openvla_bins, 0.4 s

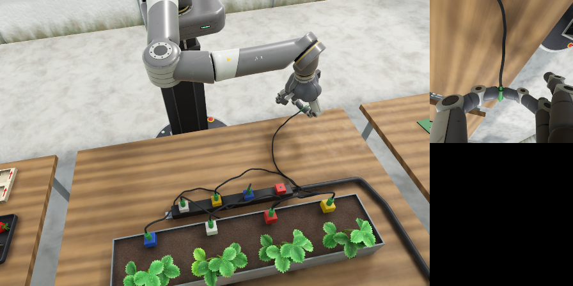R 320 -122 1004, 24 48 84, -56 -64 53, 6, tips 0 -17 157, 30 95 176, 0 12 160, -30 96 176. Base. Camera 1621, -5 -63 -78

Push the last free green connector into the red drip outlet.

112 115 80 84 95 133 0 128 133 124 128 128 128 128 120 122 128 128 128 128 128 128
